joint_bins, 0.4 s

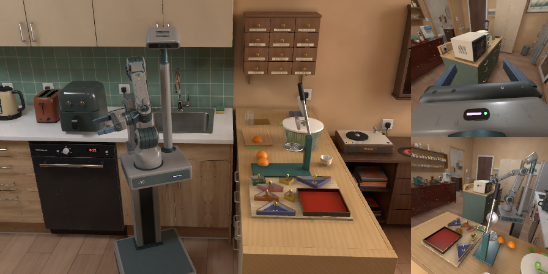R joints -2 -21 -11 142 -92 78 -63, 292 -264 402, 7 -99 -14, -99 -8 7, 110. Torso joints 545. Base. Camera 2081 -382 1108, -86 31 -40, 34 94 -1

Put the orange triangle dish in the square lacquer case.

128 128 128 128 128 128 128 255 128 182 126 114
